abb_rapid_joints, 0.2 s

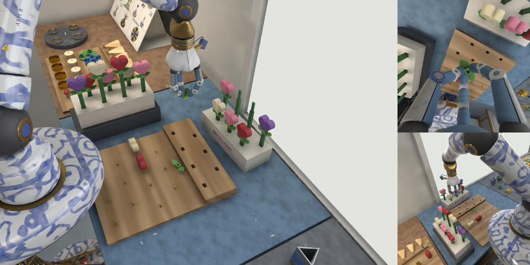R joints -51 39 -57 102 37 60 80, 510 74 209, -1 -1 -100, -17 -98 1, 7, tips 0 -7 147, 18 10 148, -6 3 147. Torso joints 588. Base. Camera 129 -568 792, 40 58 -71, 84 -54 4
MoveAbsJ [-50.9,39.3,-57.2,102.2,37.1,60.3,79.9], vmax, fine, tool0;
g_MoveTo 7.1;
Set_thumb [0.0,-7.1,146.9];
Set_index [17.9,10.0,147.5];
Set_middle [-6.3,3.0,146.8];
Set_torso [588.2];
Set_base [0.0,0.0,0.0];

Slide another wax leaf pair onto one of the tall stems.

MoveAbsJ [-42.1,42.3,-53.1,91.2,36.2,64.7,68.4], vmax, fine, tool0;
g_MoveTo 0.0;
Set_thumb [0.0,-2.9,144.5];
Set_index [9.9,5.3,144.4];
Set_middle [0.5,-0.1,142.9];
